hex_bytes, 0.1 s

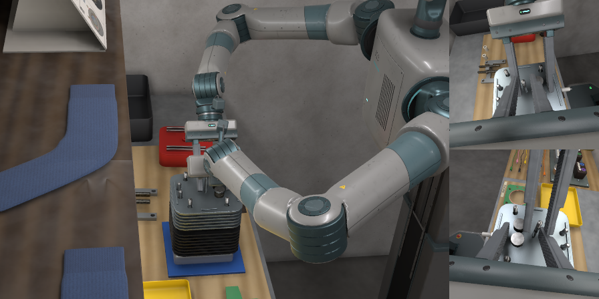R 49 1172 1482, 11 71 -70, -99 1 -15, 62. L 29 1131 1479, -11 70 70, 99 0 15, 25. Base. Camera 1394, 4 58 81, 100 -6 0

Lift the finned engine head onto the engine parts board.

8008008007F77F67F7B3A800800800800800800FFF800800800
